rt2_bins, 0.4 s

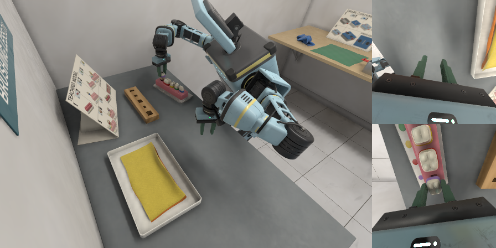R 452 -250 103, 1 -1 -100, 87 49 0, 34. L 372 332 133, 1 0 -100, 98 -18 1, 35. Base. Camera 654 864 751, -23 -68 -70, -96 29 4

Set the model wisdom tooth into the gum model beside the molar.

0 127 128 120 128 128 128 254 128 128 128 128 128 128 175 128 128 128
